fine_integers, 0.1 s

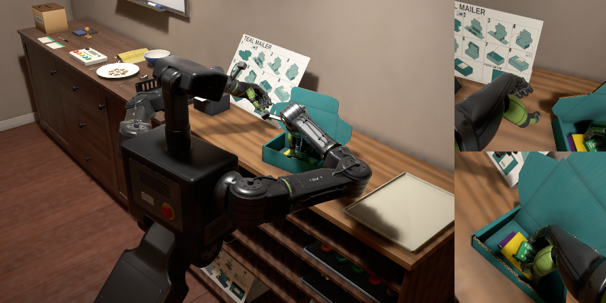R 536 -21 44, 0 -1 -100, 97 25 0, 41, tips 15 18 124, 21 74 126, 4 74 126, -12 74 122, -27 70 109. L 613 182 135, 21 -68 -71, -95 -31 1, 47, tips 15 -16 124, 21 -78 125, 4 -78 125, -13 -79 121, -27 -80 109. Base. Camera -675 -811 878, 64 59 -50, 68 -74 -1
53581,-2098,4405,19146,24846,-70,4121,1540,1798,12444,2086,7414,12570,434,7424,12562,-1213,7443,12161,-2723,7012,10931,61276,18216,13492,20576,-14954,8468,4676,1487,-1601,12387,2099,-7770,12500,401,-7784,12490,-1288,-7902,12114,-2708,-8043,10915,0,0,0

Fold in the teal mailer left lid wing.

53553,-2120,4452,19149,24856,-59,2624,1594,3290,12160,2062,6581,12440,374,6886,12432,-1206,7296,12137,-2727,6996,10930,65516,16425,13635,20591,-15011,8522,4665,1513,-1655,12390,2096,-7720,12501,405,-7730,12487,-1286,-7920,12117,-2719,-7996,10916,-4,-6,2
